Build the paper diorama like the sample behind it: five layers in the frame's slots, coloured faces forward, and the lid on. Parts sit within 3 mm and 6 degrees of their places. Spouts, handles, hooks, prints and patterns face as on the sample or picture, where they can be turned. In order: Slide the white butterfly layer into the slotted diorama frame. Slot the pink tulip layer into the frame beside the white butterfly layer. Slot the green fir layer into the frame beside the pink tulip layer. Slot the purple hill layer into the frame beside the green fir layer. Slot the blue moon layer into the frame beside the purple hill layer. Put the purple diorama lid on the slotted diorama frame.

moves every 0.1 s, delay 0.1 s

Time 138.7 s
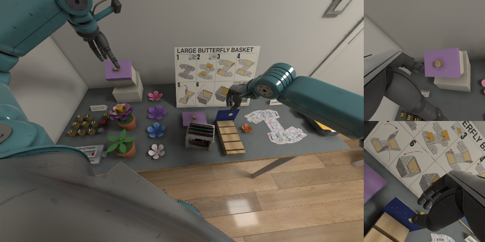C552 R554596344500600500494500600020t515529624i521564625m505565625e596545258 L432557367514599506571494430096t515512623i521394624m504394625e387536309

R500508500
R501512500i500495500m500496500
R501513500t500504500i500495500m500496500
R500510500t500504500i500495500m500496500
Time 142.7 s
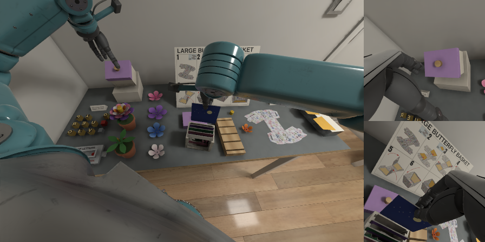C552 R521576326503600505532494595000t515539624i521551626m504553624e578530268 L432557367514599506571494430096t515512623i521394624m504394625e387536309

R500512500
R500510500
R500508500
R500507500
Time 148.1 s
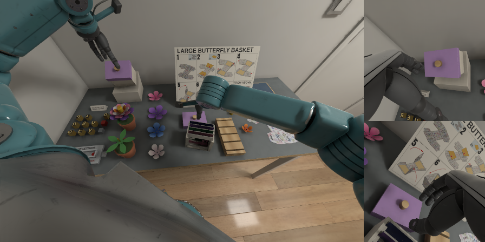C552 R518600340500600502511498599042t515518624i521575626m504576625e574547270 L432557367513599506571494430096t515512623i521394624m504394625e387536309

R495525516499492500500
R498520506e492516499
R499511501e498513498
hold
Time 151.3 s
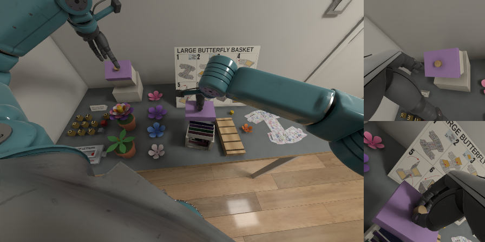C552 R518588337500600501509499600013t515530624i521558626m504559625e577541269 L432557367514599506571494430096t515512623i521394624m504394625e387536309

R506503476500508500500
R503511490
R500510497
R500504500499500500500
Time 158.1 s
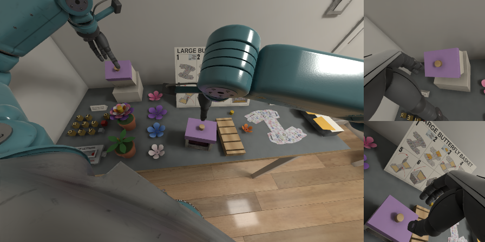C552 R518570315501600500525499597048t515515624i521578626m504578625e580530268 L432557367514599506571494430096t515512623i521394624m504394625e387536309

hold
hold
hold
hold
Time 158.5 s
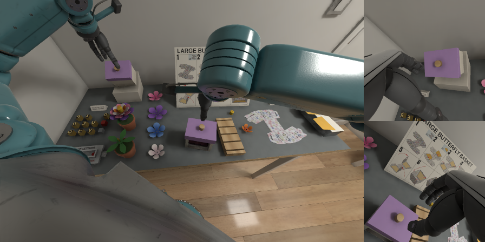C552 R518570315501600500525499597048t515515624i521578626m504578625e580530268 L432557367514599506571494430096t515512623i521394624m504394625e387536309

done
